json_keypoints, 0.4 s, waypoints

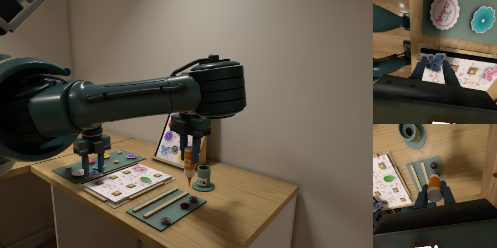R 434 -267 149, 1 0 -100, -1 -100 0, 30. L 332 65 44, -1 0 -100, 100 -9 -1, 40. Base. Camera -149 -717 419, 76 61 -23, 63 -78 2
{"right": {"points": [433.2, -267.5, 268.6, 434.2, -242.1, 148.6, 433.9, -292.5, 148.5]}, "left": {"points": [333.6, 64.5, 164.2, 362.3, 62.1, 43.8, 302.1, 67.6, 44.5]}, "base": [0.0, 0.0, 0.000]}

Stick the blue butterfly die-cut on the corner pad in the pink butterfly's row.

{"right": {"points": [433.0, -267.5, 268.7, 434.0, -244.4, 148.8, 433.7, -289.8, 148.6]}, "left": {"points": [332.1, 38.7, 152.8, 360.2, 37.4, 32.5, 301.9, 38.2, 33.0]}, "base": [-0.2, 0.0, 0.000]}
